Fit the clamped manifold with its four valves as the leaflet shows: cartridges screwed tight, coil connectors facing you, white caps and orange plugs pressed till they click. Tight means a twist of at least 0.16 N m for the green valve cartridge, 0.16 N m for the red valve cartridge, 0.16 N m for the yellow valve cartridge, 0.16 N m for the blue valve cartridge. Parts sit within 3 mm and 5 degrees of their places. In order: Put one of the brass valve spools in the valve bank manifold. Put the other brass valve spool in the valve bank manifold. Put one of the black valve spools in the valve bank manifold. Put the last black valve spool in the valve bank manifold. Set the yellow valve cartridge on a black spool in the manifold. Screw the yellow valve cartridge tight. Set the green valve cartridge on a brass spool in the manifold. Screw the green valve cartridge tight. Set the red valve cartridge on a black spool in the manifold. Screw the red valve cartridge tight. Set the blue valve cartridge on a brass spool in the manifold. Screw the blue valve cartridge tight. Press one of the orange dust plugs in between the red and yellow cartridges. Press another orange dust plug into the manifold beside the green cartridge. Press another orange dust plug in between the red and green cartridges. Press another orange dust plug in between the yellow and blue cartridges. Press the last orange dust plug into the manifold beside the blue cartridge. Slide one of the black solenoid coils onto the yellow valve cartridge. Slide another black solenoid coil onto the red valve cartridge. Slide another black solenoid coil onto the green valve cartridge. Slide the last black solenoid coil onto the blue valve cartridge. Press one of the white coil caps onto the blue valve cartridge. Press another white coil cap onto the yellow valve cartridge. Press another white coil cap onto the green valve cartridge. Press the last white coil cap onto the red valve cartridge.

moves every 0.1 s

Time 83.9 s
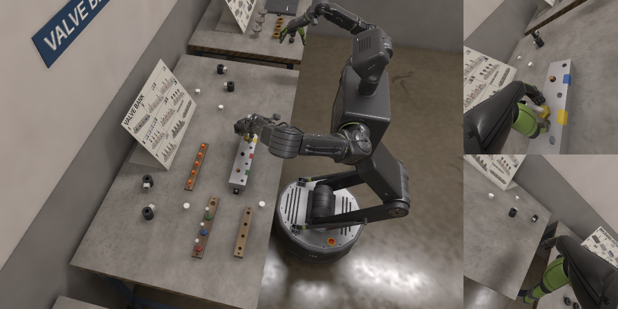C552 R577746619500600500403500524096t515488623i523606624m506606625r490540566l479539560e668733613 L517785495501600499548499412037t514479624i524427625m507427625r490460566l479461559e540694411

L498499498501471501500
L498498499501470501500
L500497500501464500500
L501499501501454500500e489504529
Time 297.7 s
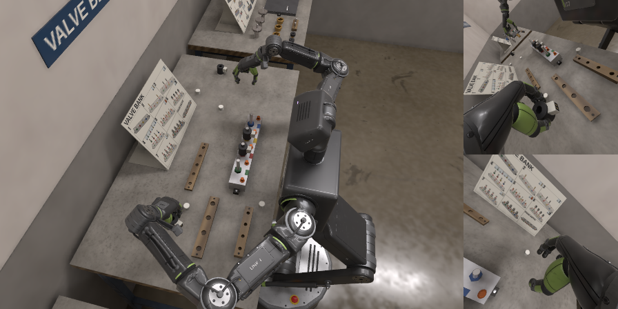C552 R516746544500600500403500524054t515512624i524581625m506581625r490540566l478539560e610726535 L450755378500600500463500407032t515477624i524430625m507429625r490458556l478458551e490717305

hold
hold
hold
hold
B499498501
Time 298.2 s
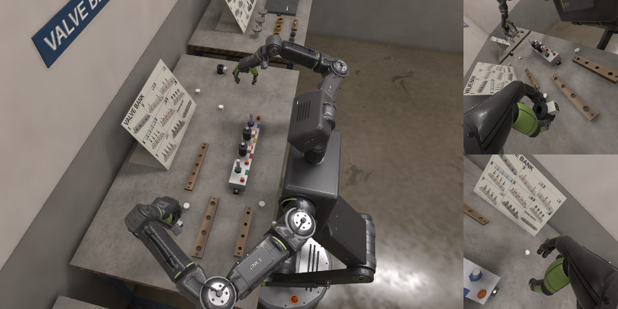C552 R516746544500600500403500524054t515512624i524581625m506581625r490540566l478539560e610726535 L450755378500600500463500407032t515477624i524430625m507429625r490458556l478458551e489716305

B498493503
B496485507
L502498502 B494477510
B492470513
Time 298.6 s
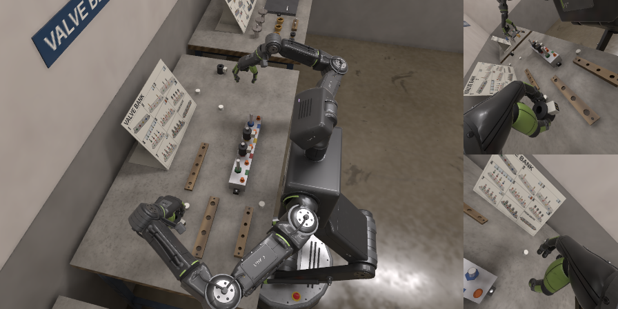C552 R516746548500600501402500522054t515512624i524581625m506581625r490540566l478539560e611726541 L453756380501600500464500407032t515477624i524430625m507429625r490458556l478458551e494717309

L503497503500500501500 B490463516
B488456520
B487451522
B486446524
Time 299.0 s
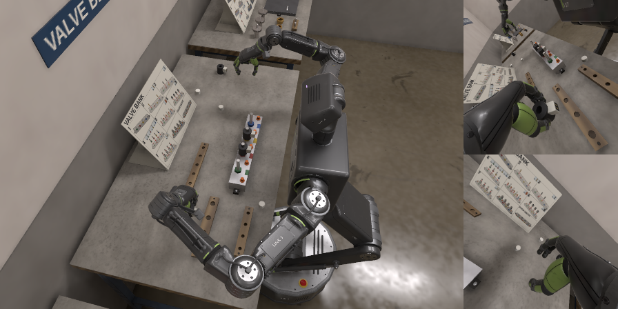C552 R518746562500600500401500517054t515512624i524581625m506581625r490540566l478539560e612726560 L464755391500600500470500405032t515477624i524430625m507429625r490458556l478458551e510717321

B485442526
B484438528
B484437528
B484436529
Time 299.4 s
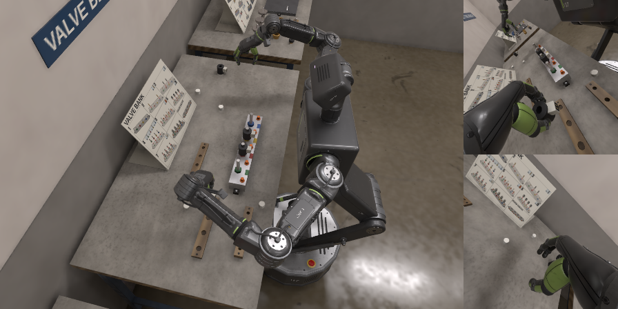C552 R518746582500600500400500508054t515512624i524581625m506581625r490540566l478539560e612726587 L479755407500600500478500403032t515477624i524430625m507429625r490458556l478458551e529717341

B484435529
B483435529
B483436528
B485440527
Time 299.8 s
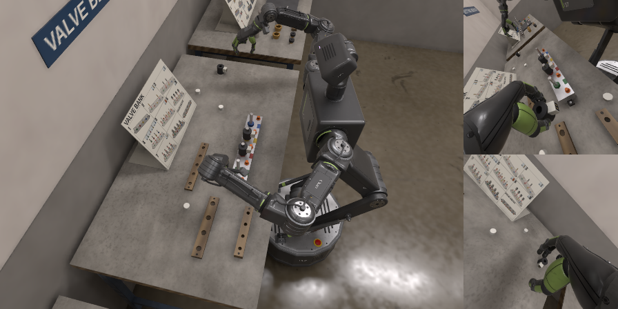C552 R517746602500600500400500500054t515512624i524581625m506581625r490540566l478539560e610726616 L493755425500600500486500401032t515477624i524430625m507429625r490458556l478458551e549717364

B486443525
L499500498 B486448523
B487453521
B489459519
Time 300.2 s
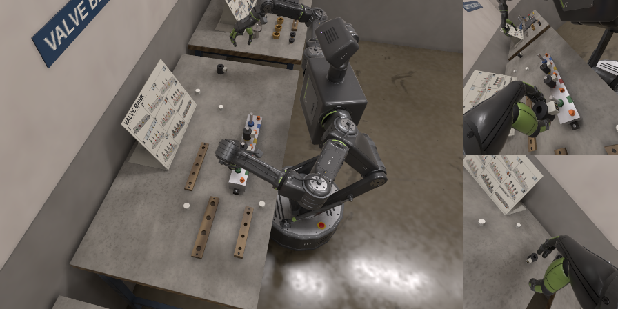C552 R514746620500600500400500492054t515512624i524581625m506581625r490540566l478539560e606726640 L503755441500600500493500400032t515477624i524430625m507429625r490458556l478458551e563717383

B491466515
B493473512
B495480509
B497488506
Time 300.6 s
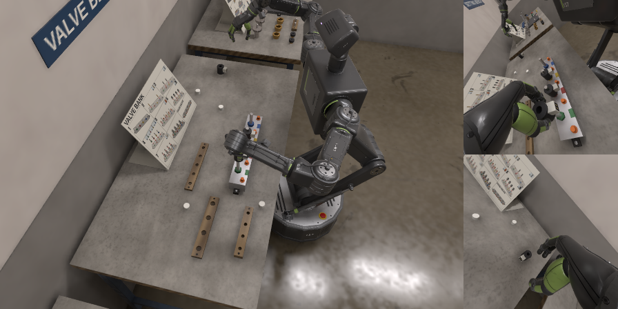C552 R512746628499600500401499489054t515512624i524581625m506581625r490540566l478539560e603726652 L508755449500600500497500400032t515477624i524430625m507429625r490458556l478458551e571717394

hold
hold
L500500498 B500500500
L500504500500502500500t503478494i498512497r500499500
